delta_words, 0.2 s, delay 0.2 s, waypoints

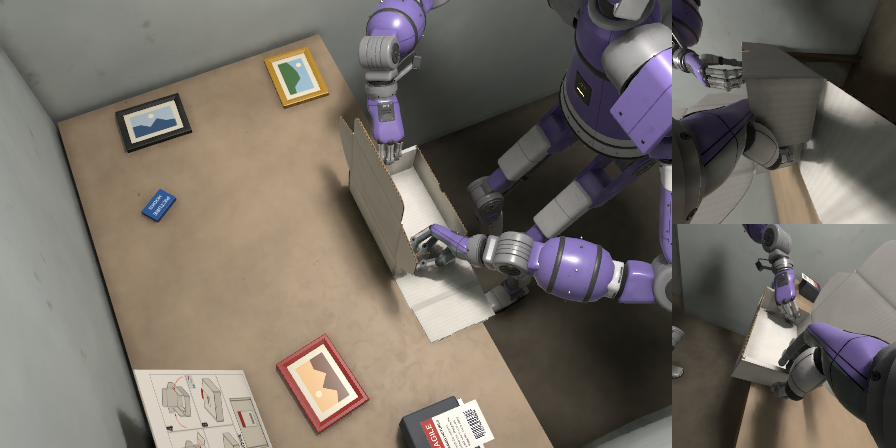R 116 1197 780, 0 100 0, 15 0 -99, 28, tips 15 25 125, 21 68 125, 5 69 126, -12 69 121. L 168 1260 536, -73 62 -30, 37 -1 -93, 0, tips 15 -37 124, 21 -49 125, 4 -50 125, -13 -49 121. Base. Camera 2092, 0 90 44, 100 0 0

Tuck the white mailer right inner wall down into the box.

R left 4 up 11 near 13 ccw 10 open 35t500482500i500518500m500517499r500517500 L down 1 tipaway 0t502470486i496526485m500503499r501503499 B500500500
